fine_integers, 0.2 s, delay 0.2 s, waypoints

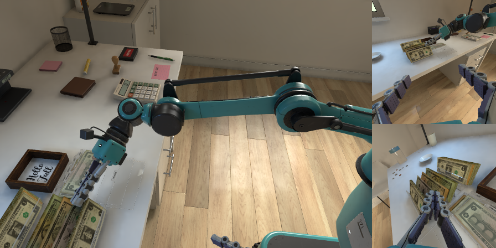R 895 29 814, 37 80 -47, 63 -59 -50, 1. L 597 171 866, 79 -51 -34, -49 -86 16, 116. Camera 626 342 1401, 4 -73 -69, -99 -10 5
89514,2874,81386,-20998,-5706,-8357,128,59695,17076,86562,22306,-4571,14879,11600

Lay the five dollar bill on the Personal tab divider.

89514,2855,82386,-20230,-6999,-9605,0,59701,17006,86579,22304,-4581,14895,11599
